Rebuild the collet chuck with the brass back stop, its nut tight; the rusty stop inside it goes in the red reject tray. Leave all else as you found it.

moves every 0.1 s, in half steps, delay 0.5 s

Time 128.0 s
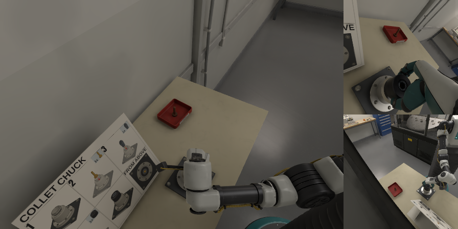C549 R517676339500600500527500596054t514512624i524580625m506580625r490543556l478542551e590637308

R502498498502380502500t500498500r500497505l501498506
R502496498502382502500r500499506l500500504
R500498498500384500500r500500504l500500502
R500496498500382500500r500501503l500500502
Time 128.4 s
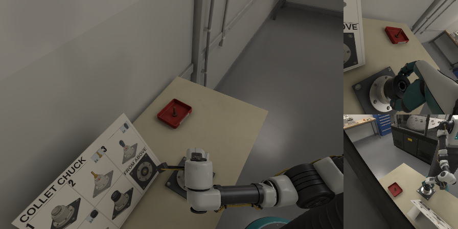C549 R517676339501600499491501600062t515508624i524585625m506585626r490543556l478541551e598644307

R500496498498384502500r500500502
R502496498498386502500r500500502
R502496498498384500500l500500502
R502498496498384500500r500499501
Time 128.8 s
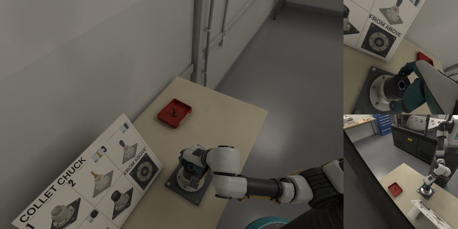C549 R517676339501600500420500560067t515506624i524587625m506587626r490541563l478540556e611655314

R500496496498382500500r500499501
R500496498498382500500l501499501
R500494498496382500500
R502494498496384498500
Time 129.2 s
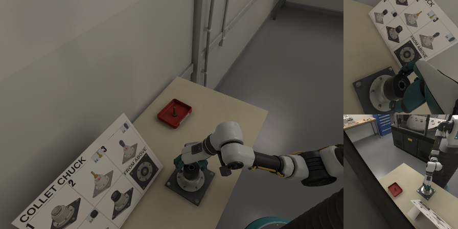C549 R517676339500600501401501484067t515506624i524587625m506587626r490541565l478540558e614655332

R502494498498392498500t500505500i500494500m500495500
R502494496498406500500
R502494496498418500500m500495500
R504494497500432500500t500504500i500499500m500495500
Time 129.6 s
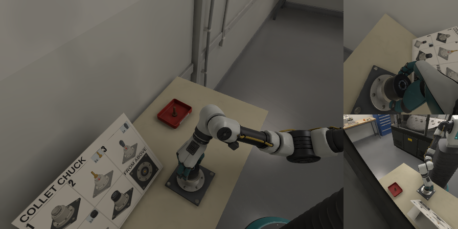C549 R517676339500600502445501417067t515506624i524587625m506587626r490540566l479539560e603645344

R504492498500458500500t500504500
R504494498500484500500t500504500m500499500
Rt500505500i499497500m500497499
Rt500513499i499492500m500493498r500500497l500500498
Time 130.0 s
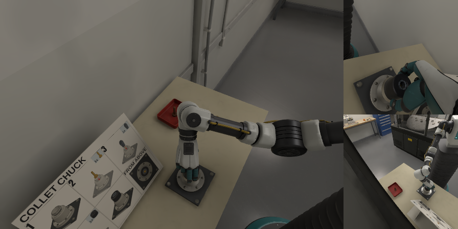C549 R517676339500600500509500400058t515510624i524583625m506583626r490540566l479539560e587630340

Rt501522497i499488499m500488497l501500497
Rt501522496m500488497r500500497
Rt501523496i499488498m500487497r500500497l501501497
R504494498t501521496r500500497
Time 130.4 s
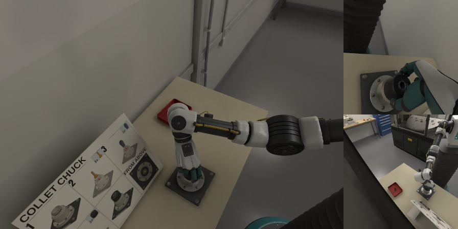C549 R517676339500600500528500404055t515512625i524582625m506582626r490540566l479539560e581623338

Rt501519497i499489499m500488498r500500497l500500498
Rt500518497i499491499m500489498r500500497l500500498
R504494498t500517498m500490498l500500498
Rt500516498i499492499m500491498r500501497l500501498
Rt500514498i499493499l500501498
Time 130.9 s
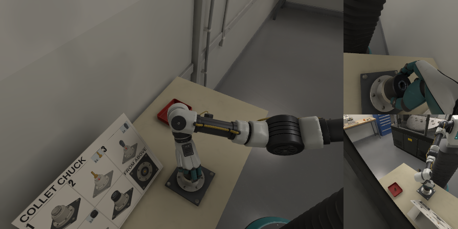C549 R517676339500600500528500404052t515513624i524580625m506581625r490540562l479539556e581623338

R504494498500518500500m501492498
R502496498502546500500r499501499l500501499
R504494498502566500500t501514499l500501499
R504494498500580500500i499493500r500501499
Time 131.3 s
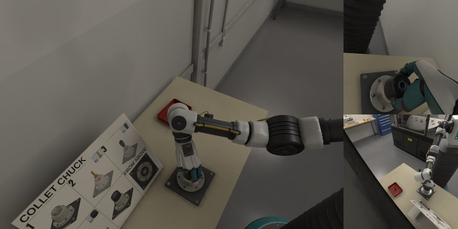C549 R517676339500600500528500404053t515513624i524580625m506580625r490540559l479540553e582624338

R502496498500598500500
R502496498500612502500
R504494498500616502500t503514498r499502499
R502496498500620502500
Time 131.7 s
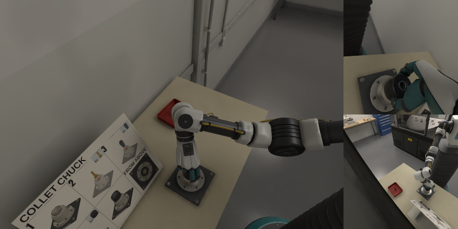C549 R517676339500600501502501400053t514513624i524580625m507581625r490541557l478541552e589632341

R502496498500620500500i499491499m499489498
R502494498500620500500
R502494498502618500500
R502494498504618500500
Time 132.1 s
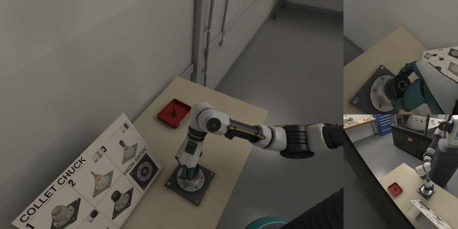C549 R517676339500600501436501424053t514514625i524581626m507582625r490542556l478542551e606647344

R504494498504616500500
R504494498502618500500
R504494498502620500500
R502494498502622498500t499514498i499492499m500491498
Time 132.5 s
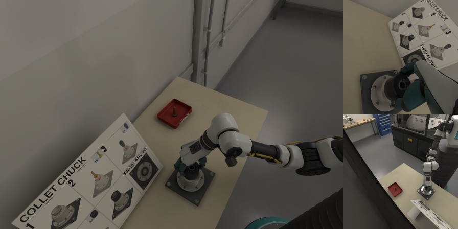C549 R517676339501600499400501496053t516513624i524581625m506581625r490543556l478542551e614656330

R502494498502620498500
R502494498502620498500
R502494496502618500500
R504494498502604500500t499510499i499495500m500495499
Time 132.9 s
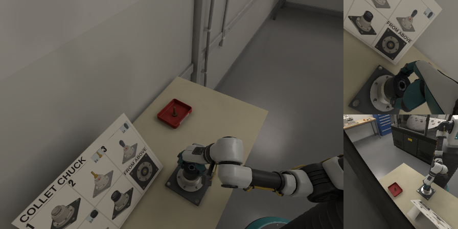C549 R517676339500600499429501570053t517513624i524581625m506580625r490543556l478542551e610654312

R504494498502562500500t500503500i500499500m500498500
R504494498500510500500t501499500i500502500m500501500
R504496498498450500500t501497500i500504500m500504500
R502496496498408500500t501496500i500506500m500506500
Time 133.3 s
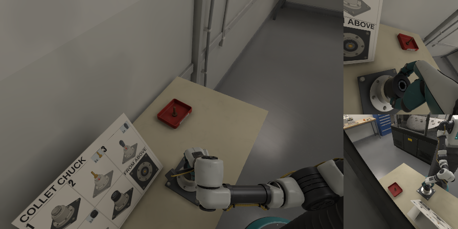C549 R517676339500600500504500600053t516512624i524580625m506580625r490543556l478542551e595642307

R502496496500386500500t499495500i500506500m500506500r500499502l500499501
R502496498502382500500t499497500r500498506l501498505
R502498500502380500500i499501500r500498504l500499504
R500498500500380502500t499500500r500499507l500499503
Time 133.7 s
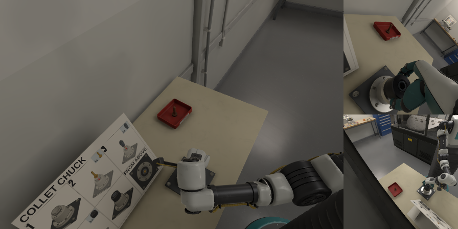C549 R517676339500600500518500598057t517510624i524582625m506582625r490543556l478542551e592639308

R500496498500382502500r500499505l501498503
R500496498500384502500r500499505
R502496498500384502500r500500502l501499503
R502496498498386500500r500500501
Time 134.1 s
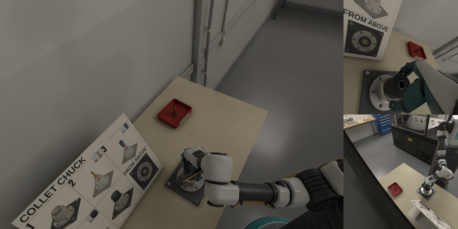C549 R517676339501600500440501580067t516506624i524588625m506587625r490541560l478540555e608652310

R502496496498384500500l500501501
R500496496496384500500l500501501
R500496498496384500500
R500494498498382500500
